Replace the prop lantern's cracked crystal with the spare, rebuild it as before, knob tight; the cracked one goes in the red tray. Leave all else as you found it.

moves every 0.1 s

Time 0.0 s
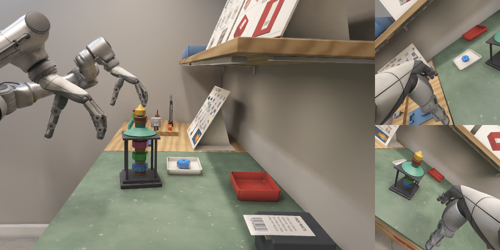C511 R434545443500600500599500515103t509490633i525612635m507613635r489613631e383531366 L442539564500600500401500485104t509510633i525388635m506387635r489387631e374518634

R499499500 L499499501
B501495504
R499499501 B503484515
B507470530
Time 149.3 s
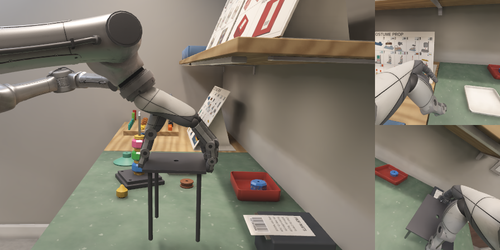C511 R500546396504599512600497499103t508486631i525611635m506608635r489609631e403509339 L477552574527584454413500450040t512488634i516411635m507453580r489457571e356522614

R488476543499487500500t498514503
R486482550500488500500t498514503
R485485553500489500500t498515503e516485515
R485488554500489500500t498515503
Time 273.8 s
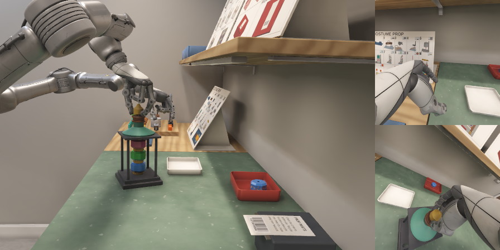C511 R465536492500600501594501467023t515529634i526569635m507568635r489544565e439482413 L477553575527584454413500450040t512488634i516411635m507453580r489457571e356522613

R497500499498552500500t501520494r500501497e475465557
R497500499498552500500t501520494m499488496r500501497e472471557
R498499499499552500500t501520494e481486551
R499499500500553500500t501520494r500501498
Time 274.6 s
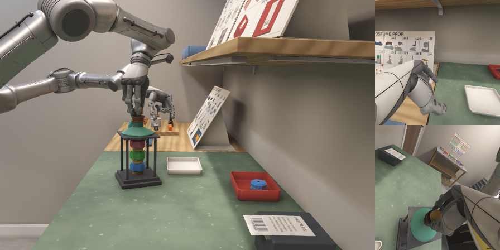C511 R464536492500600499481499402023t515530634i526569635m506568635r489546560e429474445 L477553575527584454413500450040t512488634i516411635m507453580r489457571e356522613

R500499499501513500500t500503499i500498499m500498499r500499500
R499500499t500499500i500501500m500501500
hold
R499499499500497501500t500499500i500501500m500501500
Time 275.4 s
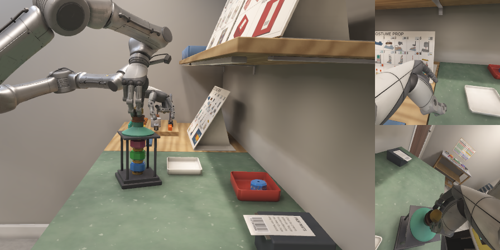C511 R464537493499600499499499400033t514524634i526574635m506573636r489545561e425470445 L477553575527584454413500450040t512488634i516411635m507453580r489457571e356522614

R499499498500449499500t500499500i500504500r500499506e489483477
R500499497501448499500m500501500r500499506
R499498498501448500500r500499505e494489463
R500498498500447500500m500498500r500499504
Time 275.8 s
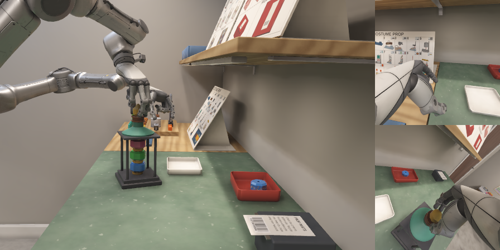C511 R465537492499600499569500427040t514523634i526579635m507580635r489544569e422463431 L477553575527584454413500450040t512488634i516411635m507453580r489457571e356522614

R500498499500447499500m500499500
R500499499501448500500e506507447
R500500498501448500500
R500499498501448500500
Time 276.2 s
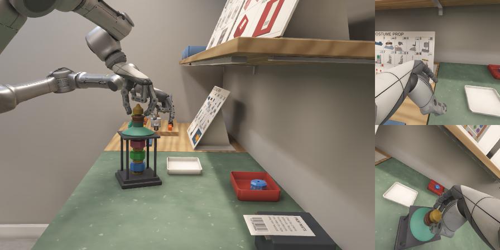C511 R465537492500600498600500497039t514523634i526578635m507579635r489543571e424466410 L477552575527584454413500450040t512488634i516411635m507453580r489457571e356522614

R500499499502447500500e514530447
R500499499502448500500
R499499499502448500500
R500499499502453501500
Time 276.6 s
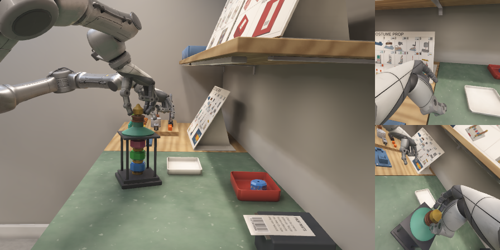C511 R465536493501600498573500568039t514523634i526578635m507579635r489543571e431479390 L477552575527584454414500450040t512488634i516411635m507453580r489457571e356522614

R501499499502470501500
R500499500502485501500e507513495
R498499501501491501500
R497500502500491500500e513519500
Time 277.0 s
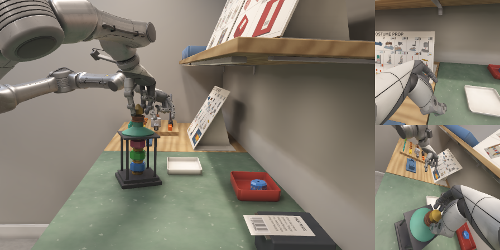C511 R465536493501600500549500587039t514523634i526578635m507579635r489543571e435487386 L477553574527584454413500450040t512488634i516411635m507453580r489457571e356522614

R498500502500491500500e527543500
R501501498500493501500t500502500i499496500m500497500e529551500
Rt501504500i499495500m500495500e520538501
R499499498501499500500i500495500m500495500
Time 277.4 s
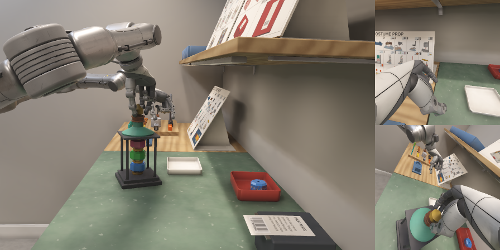C511 R465537493501600500539500592034t514525634i525575635m507576635r489543571e444503386 L477553575527584454414500450040t512488634i516411635m507453580r489457571e356522614

Rt501503500i500495500m500495500e505509503
R498498500t500503500i500495500m500495500
Ri500495500m500495500
Rt500499500i500499500m500495500
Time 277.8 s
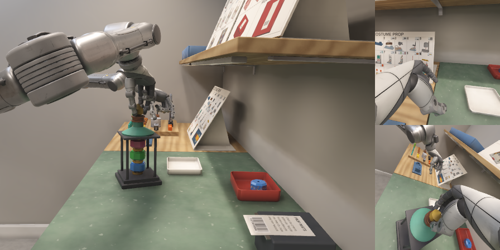C511 R465536493501600501538499592027t515527634i526571636m507570635r489543571e445505386 L477552575527584454413500450040t512488634i516411635m507453580r489457571e356522614

Rm500495500
R499500499499502500500t500504499i500497499m500499499
R499500499500511500500t501513498i499492498m500496498r500500498
R499500499500522500500t502518496i499490498m500494497r500500497
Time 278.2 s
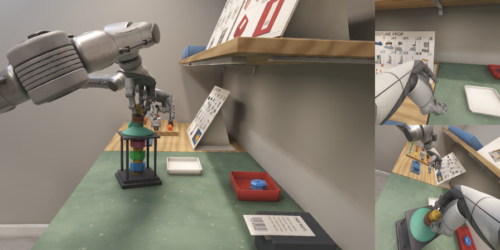C511 R465537493501600500545500590025t515527634i526569635m507568635r489543571e444504386 L477553575527584454413500450040t512488634i516411635m507453580r489457571e356522614

R499499498500536500500t501517496m500493497r500500497
R499499499499547500500t501517496i498490497m500492497r500500497e493468521
R499500499499552500500t501518495i498488496m499491496r500500497
R499499499499552499500t502521494i498487496m499490496r500500497
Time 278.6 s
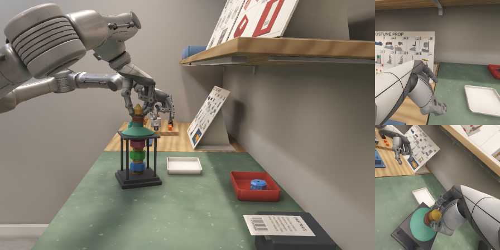C511 R465537492500600500589500545023t515529634i526569636m507568635r489543566e441492393 L477552575527584454413500450040t512488634i516411635m507453580r489457571e356522614

R499499499499552499500t502522493r500500497
R499499499499553499500t502523493r500501497
R498500499499553500500t502523493r500501497e495477554
R498500499498553500500t502523493e483468555
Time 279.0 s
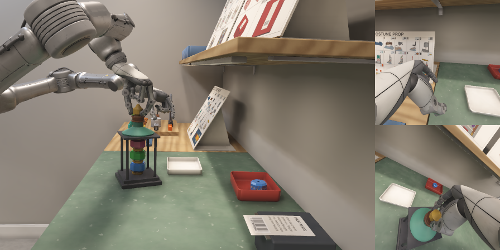C511 R465537492500600500598500479023t515528634i527568635m506567635r489544563e440483413 L477553575527584454413500450040t512488634i516411635m507453580r489457571e356522613

R498500499498553500500t502523493r500501498e475465557
R499500499499553500500t502523493e472469557
R499499499499552500500t502523493i497488496r500502499e479482552
R500499499499550500500t502523493
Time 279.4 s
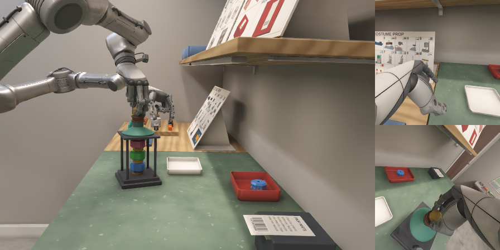C511 R464537492499600500545500411023t515529634i527568636m506567635r489545561e428470434 L477552575527584454413500450040t512488634i516411635m507453580r489457571e356522614

R500499499500541500500t502523493e504511528
R500500498500529500500t501517495i498491497m500493497
R499499498500515500500t500506499i500497499m500498499
R499499499500505501500t500500499i501500500m500501500
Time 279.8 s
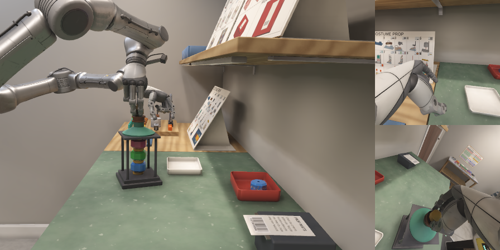C511 R465536492500600499502499400024t515528634i526569635m506567635r489546561e429473442 L477553575527584454414500450040t512488634i516411635m507453580r489457571e356522613

R499500499500501501500t500499500i500501500
R499500499500499500500i500501500m500501500
R499499499501489500500i500501500m500501500
R499499498501477500500t500498500i500503500m500503500
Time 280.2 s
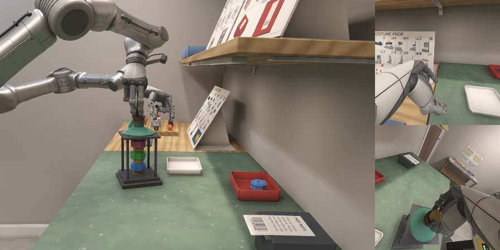C511 R465537492499600499507499400027t515526634i527571636m506569635r489546561e429473441 L477553575527584454413500450040t512488634i516411635m507453580r489457571e356522614

R499499498500464500500t499495500i499509500m500509500r500498503
R499499498500453500500t499495500i499507500r500499506e493487476
R500499499500448500500r500499506
R499498499501447499500t500501500r500499506
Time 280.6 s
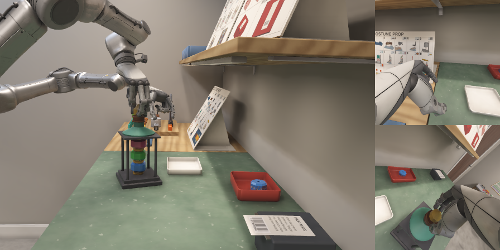C511 R465537492499600499565500424040t514522634i526578636m506578635r489545566e427468430 L477552575527584454413500450040t512488634i516411635m507453580r489457571e356522614

R500499499501447499500r500499505e500500453
R500499499501447500500r500499504
R499499499501447500500
R499499499501447500500e509521446
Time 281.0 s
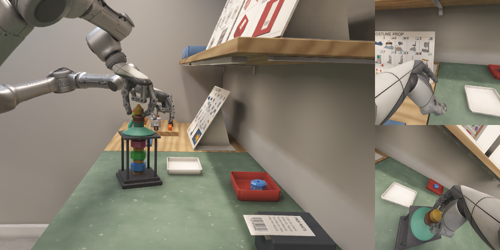C511 R465537492500600498600500493039t514523634i526578636m506578635r489544571e428470409 L477553575527584454413500450040t512488634i516411635m507453580r489457571e356522614

R499499499501447500500
R499499499501449500500
R500499499502459500500e510529467
R500499499502471500500t500501500i500497500m501499500
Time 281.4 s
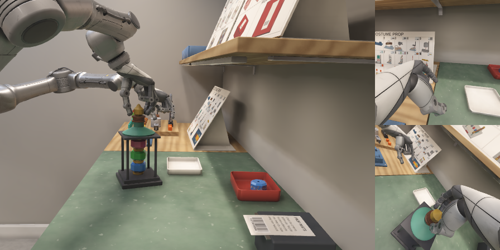C511 R465537492501600498579500561039t514523634i526578636m506578635r489544571e433481391 L477553574527584454414500450040t512488634i516411635m507453580r489457571e356522614

R499499500501484501500t501505500i500494500m501495500
R499499500501494501500i500494500
Ri500494500m500495500
Rt501504500i500494500m500495500
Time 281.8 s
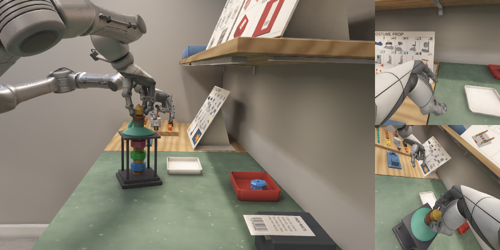C511 R465537493501600499570500572029t515527634i526573636m507574635r489544571e434484388 L477553575527584454413500450040t512488634i516411635m507453580r489457571e356522614

Ri500494500m500495500
Rt500503499i499497499m500498499
R499500499500502500500t501511497i499493498m499495498r500500498
R499500499500511500500t502520494i498490496m499492496r500500497
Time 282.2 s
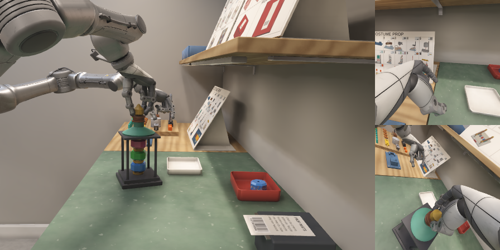C511 R465537493501600500571500571026t515528634i526570636m507571635r489544571e434484388 L477553575527584454413500450040t512488634i516411635m507453580r489457571e356522614

R499499499500522500500t502522493i498488496m499490496r500500497
R499499500500536500500t502522493i498487496m500490496r500500497e492475529
R499499500500547500500t502522494r500500497
R499499500499552500500t502521494m500491497r500500497
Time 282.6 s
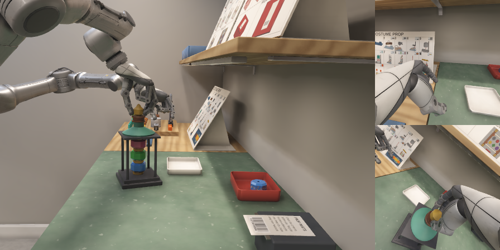C511 R465537493500600500596500529023t515530634i526569636m507570634r490544567e430475398 L477552575527584454413500450040t512488634i516411635m507453580r489457571e356522613

R499499500499553500500t501521494r500500497e492476558
R499499500499553500500t501522493r500501497
R499500499498553500500t502522493r500501497
R500500499498553500500t501522493r500501497e500498556
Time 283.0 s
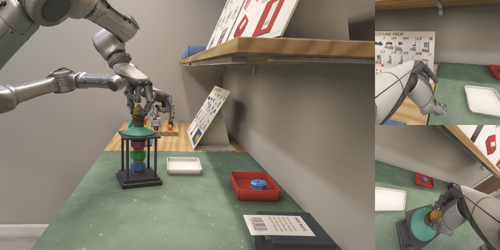C511 R465537493499600500583500444023t515530634i527569636m507570635r489545562e427468421 L477553575527584454414500450040t512488634i516411635m507453580r489457571e356522613

R500500499499553500500t501522493
R500500499499553500500t501522493r499501498
R500500499499551501500t501522493r499502499
R500500499500541501500t501522493e508515527
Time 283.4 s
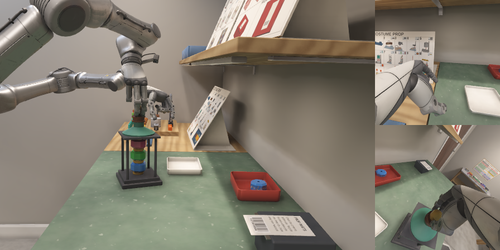C511 R465537493499600499521500402023t515530634i526569636m507570635r489546560e429471438 L477553575527584454414500450040t512488634i516411635m507453580r489457571e356522613

R500500498500529500500t501517495i498491497m500493497
R499499498500516500500t500506499i499497499m500498499r500499500
Rt500499500i500501500m500501500
R499500499500501501500
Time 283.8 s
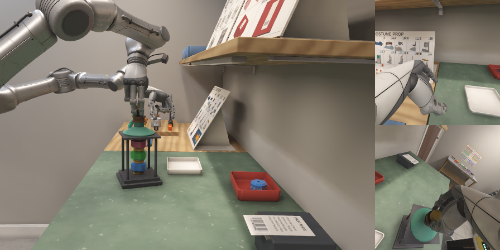C511 R465537492500600499501499400026t515528634i527570636m507571635r489546560e429473442 L477553575527584454414500450040t512488634i516411635m507453580r489457571e356522614

R499500499500499501500i500501500m500501500
R499500499500490500500t500500499i500501500m500501500
R499499499501478500500t500497500i500503500m500503500
R499499499501463500500t499494500i500508500m500507500r501499503
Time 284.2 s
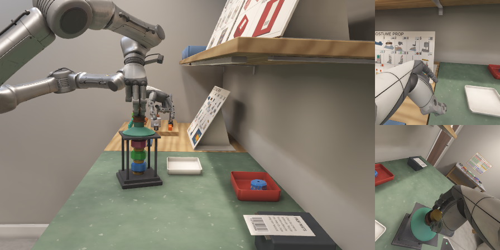C511 R465537493499600499524500403030t515526634i527573636m507573635r489546560e429472440 L477553575527584454413500450040t512488634i516411635m507453580r489457571e356522614

R499499498500453500500i499507499m500508500r501498506e493487475
R499499498500448499500t500498500m500505500r500498508
R499498499501447499500i499501500m500501500r500499506
R499499499501447500500m500499500r500500505e501500454
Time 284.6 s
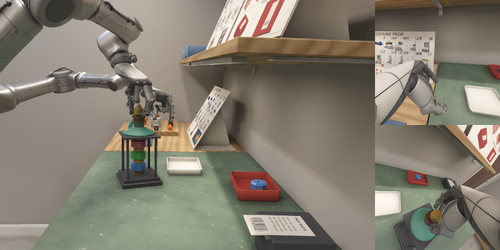C511 R465537493500600499585500447040t514523634i526579635m507579635r489543568e427468426 L477552575527584454413500450040t512488634i516411635m507453580r489457571e356522614

R499499499500448500500
R499499499501447500500r500500502
R499499499501447500500e509521446
R499499498501447500500
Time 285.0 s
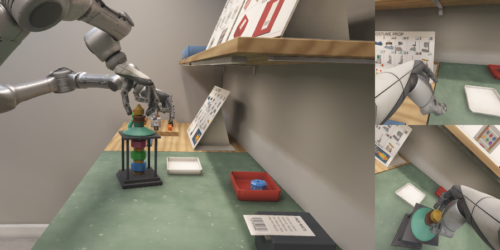C511 R465537493501600498597500523039t514523634i525578636m507579635r489544571e430472404 L477553575527584454413500450040t512488634i516411635m507453580r489457571e356522614

R499499498502449500500
R500499498502459500500
R500499499502471500500i500498500m500499500e507521480
R499499500501484501500t501504501i500495500m500496501
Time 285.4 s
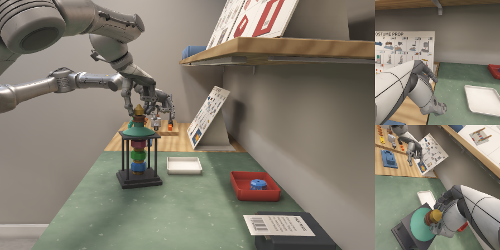C511 R465537493502600499571499570038t514523634i525577636m507578635r489544571e434483389 L477553574527584454413500450040t512488634i516411635m507453580r489457571e356522614

R499499500501494501500i500495500
Ri500495500m500495500
Rt501505500i500495500m500494500
Rt501506500i500495500m500494500
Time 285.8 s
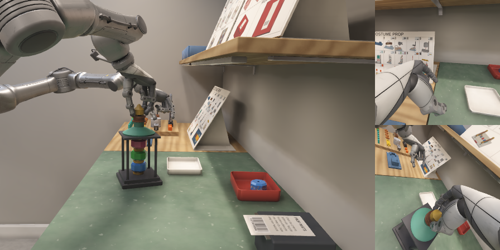C511 R465537493501600500570499572029t515527635i525572636m507573636r489544571e434484388 L477553575527584454413500450040t512488634i516411635m507453580r489457571e356522614

Rt500501500i500494500m500494500
R499500500500501500500t501506499i500497499m500497499
R499500499500509500500t501515496i499493498m500494497r500500498
R498500499500520500500t502524492i498490496m500491495r500500497
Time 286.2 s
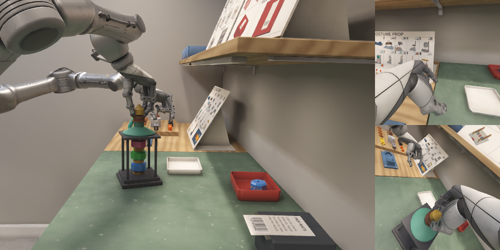C511 R465537493501600500576499565025t515529635i526570636m507570636r489544570e434483389 L477553575527584454413500450040t512488634i516411635m507453580r489457571e356522613

R498500499500532500500t503525492i498489496m499490495r500500497
R498499500499542500500t502524492i498487496m499489495r500500497e492473537
R499499500499546500500t502523493m499488496r500500497
R499499500499547500500t502523493r500500497e493476549
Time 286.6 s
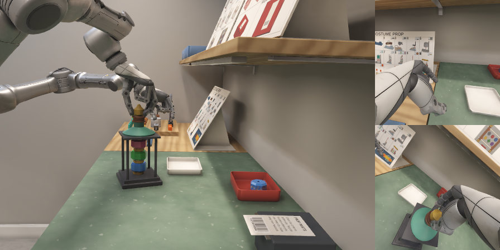C511 R465537493500600500600500509023t515530634i526570635m506570635r489544566e430473401 L477553575527584454413500450040t512488634i516411635m507453580r489457571e356522613

R499499500499547500500t502523493r500501497
R499499499499546500500t502524493r500501497
R499500499499546500500t502524493r500501497e497493550
R499500499499547500500t502524492r500501497
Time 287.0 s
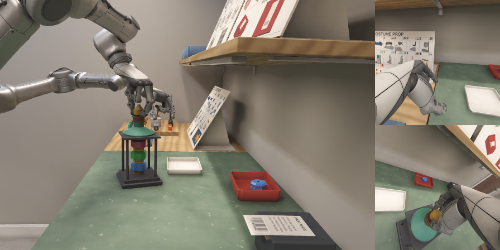C511 R465537493500600500583500444023t515530634i526569635m506569635r489545562e427467421 L477553575527584454413500450040t512488634i516411635m507453580r489457571e356522613

R499500499499547500500t502524492
R499500499499547500500t502524492r500501499
R499500499499546500500t502524492m500489496r500501499e507513536
R499500499500544501500t502524492
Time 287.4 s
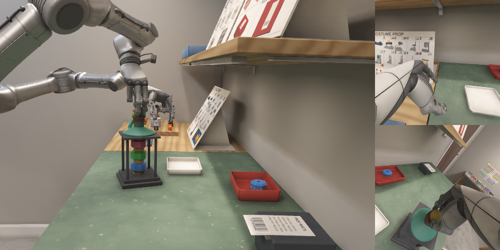C511 R465537493500600499528499404023t515530634i526569636m506569635r489546560e428470437 L477553575527584454414500450040t512488634i516411635m507453580r489457571e356522614

R499500499500536501500t502524492
R499500498500526500500t501518495i498490497m500492497
R499500499500514500500t500506499i499497499m500497499
Rt500499500i500501500m500501500
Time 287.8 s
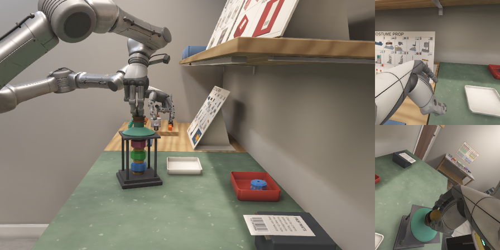C511 R465537493499600499496499400025t515529634i526570636m507570636r489546560e430474443 L477553575527584454414500450040t512488634i516411635m507453580r489457571e356522614

R499500499501501500500
R499500499501499500500i500501500m500501500
R499500499500491500500t500499500
R499500499500480500500t500498500i500503500m500503500e495494497
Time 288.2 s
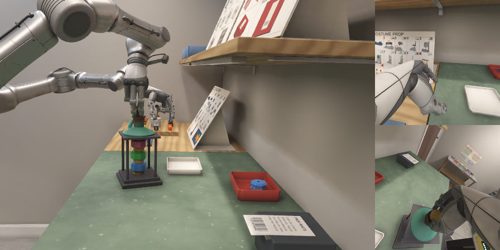C511 R465537493499600499505499400028t515527634i526572636m507571635r489546560e430474442 L477553575527584454413500450040t512488634i516411635m507453580r489457571e356522614

R499500499500467500500t499494500i500507500m500508500r500499503
R499499499500458500500t499495499i500507499m500510500r500499506
R500499498501454500500t500497500i499504500m500510501r500499507e494489473
R500499498501453500500m500502500r500499506
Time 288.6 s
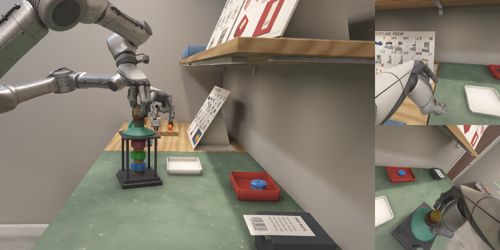C511 R465537493499600499563500422041t514522634i526579635m507581635r489545566e427469434 L477553575527584454413500450040t512488634i516411635m507453580r489457571e356522614

R499498499501453499500t500501500m500498500r500499505
R499498499501453499500r500499504
R499499499500453500500e503505456
R499499498500453500500
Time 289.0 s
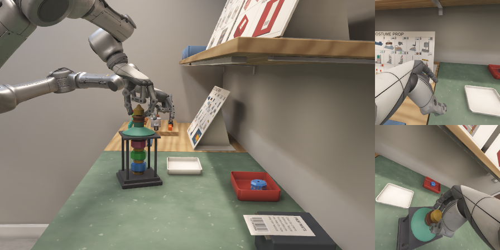C511 R465537493500600498598500482039t514523634i525579636m507579635r489544571e428468416 L477553575527584454413500450040t512488634i516411635m507453580r489457571e356522614

R499499499501453500500
R499499499502453500500e509523453
R499499498502453501500
R499499498501455501500
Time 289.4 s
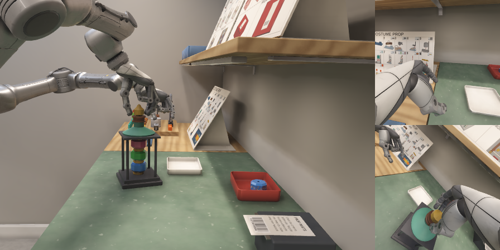C511 R465537493501600498587500549039t514523634i525579636m507579635r489544571e431477396 L477552575527584454413500450040t512488634i516411635m507453580r489457571e356522614

R500499499501464500500
R501499499502474500500t500501500i500497500m500498500
R500499499502486501500t501504500i500494500m500495500
R499499499501495501500
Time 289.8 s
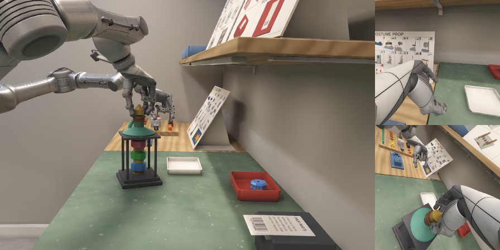C511 R465537493501600499566500575033t514525634i525575636m507575635r489544571e435486388 L477553575527584454413500450040t512488634i516411635m507453580r489457571e356522614

Rt501504500i500494500m500495500
Rt501504500i500494500m500495500
Rt500499500i500494500m500495500
Ri500498500m500495500
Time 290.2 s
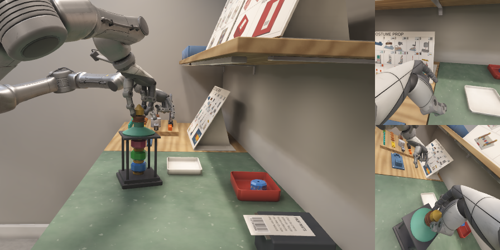C511 R465537493501600500566499575027t515526634i526569636m507571636r489544571e435486388 L477553575527584454413500450040t512488634i516411635m507453580r489457571e356522614

R499500500500501500500t500506499i500496499m500498499
R499500499500509500500t502517496i499492497m500495497r500500497e497491507
R498500499500520500500t502524494i499488496m500491496
R498499499500532500500t501518495i498491497m500492497r500500497
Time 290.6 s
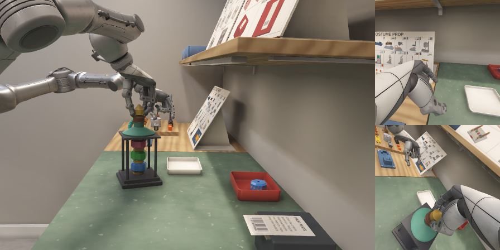C511 R465537493501600500580500560023t515529634i527568636m507569635r489544569e433482390 L477552574527584454413500450040t512488634i516411635m507453580r489457571e356522614

R499499500500540500500t501519495i498489497m500491497r500500497
R499500500499545500500t502521494i497487496m499490496r500500497e491472542
R499499500499544500500t502524493i498486496m499489496r500500497
R499499500499536499500t502524492i497486495r500501497
